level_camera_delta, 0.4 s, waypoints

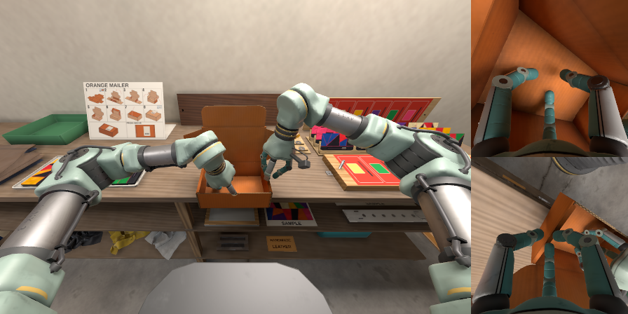R 113 364 382, -15 99 0, -99 -15 0, 17, tips 0 -19 146, 13 8 144, -14 8 144. L -31 429 392, 17 92 36, 39 -40 83, 42, tips 0 28 147, 26 -14 147, -25 -14 147. Base. Head 0 37. Camera 453, 0 61 80, 100 0 0

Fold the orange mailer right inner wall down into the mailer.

R500516501499500499515t500498501i510506504m493504504 L499512499499500501505t500501501i497493501m501490502 B500500500 E500500
